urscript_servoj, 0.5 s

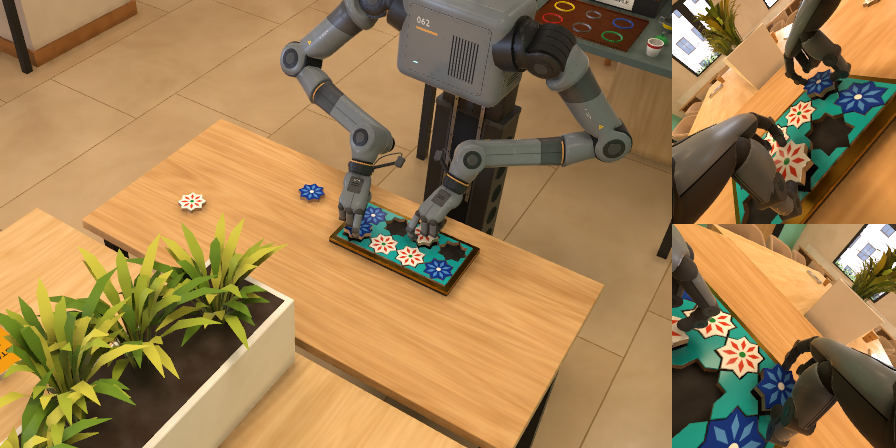R joints 18 46 -72 122 -5 -67 70, 401 -43 43, 0 -1 -100, 95 30 0, 33, tips 17 13 111, 27 80 112, 6 45 64, -14 42 56. L joints -24 40 -51 132 -24 -60 53, 316 111 43, 1 0 -100, -99 17 -1, 32, tips 17 -14 113, 27 -80 115, 6 -45 64, -14 -43 56. Torso joints 737. Base. Camera 1612 747 1364, -60 -43 -67, -60 80 3
servoj([0.3143, 0.7956, -1.2645, 2.1303, -0.0933, -1.1616, 1.2150]) # right
rq_move(168) # right
set_thumb([0.017, 0.013, 0.111]) # right
set_index([0.027, 0.080, 0.112]) # right
set_middle([0.006, 0.045, 0.064]) # right
set_ring([-0.014, 0.042, 0.056]) # right
servoj([-0.4194, 0.6984, -0.8849, 2.3014, -0.4258, -1.0492, 0.9240]) # left
rq_move(169) # left
set_thumb([0.017, -0.014, 0.113]) # left
set_index([0.027, -0.080, 0.115]) # left
set_middle([0.006, -0.045, 0.064]) # left
set_ring([-0.014, -0.043, 0.056]) # left
set_torso([0.737])
set_base([0.000, 0.000, 0.0000])

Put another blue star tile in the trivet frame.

servoj([0.2969, 0.8093, -1.2474, 2.1367, -0.0786, -1.1331, 1.2327]) # right
rq_move(208) # right
set_thumb([0.018, 0.023, 0.110]) # right
set_index([0.026, 0.070, 0.110]) # right
set_ring([-0.013, 0.042, 0.056]) # right
servoj([-0.4964, 0.7361, -0.8564, 2.2812, -0.5372, -0.8748, 0.9915]) # left
rq_move(209) # left
set_thumb([0.018, -0.023, 0.112]) # left
set_index([0.026, -0.070, 0.113]) # left
set_ring([-0.013, -0.043, 0.056]) # left
set_base([0.000, 0.000, 0.0003])
